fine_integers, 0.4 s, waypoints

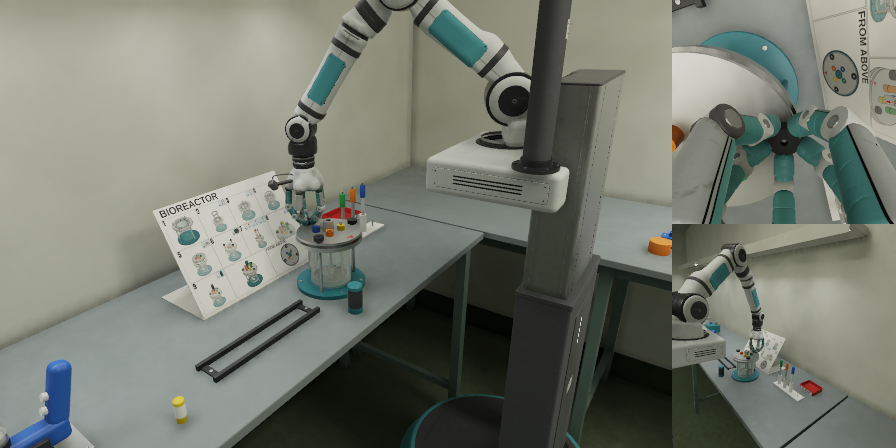R 525 213 179, -1 0 -100, 33 -94 -1, 21, tips 0 -18 146, 18 -6 146, 11 15 146, -11 15 146, -17 -6 146. Base. Camera -311 1147 673, 57 -73 -38, -79 -61 -4
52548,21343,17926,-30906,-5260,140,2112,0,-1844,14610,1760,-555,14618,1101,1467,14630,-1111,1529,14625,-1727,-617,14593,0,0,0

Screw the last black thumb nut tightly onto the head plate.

52509,21324,17935,-30295,8152,26,625,0,-767,14035,267,-31,13762,-47,135,13639,-175,188,13768,-231,-172,13705,-16,5,1
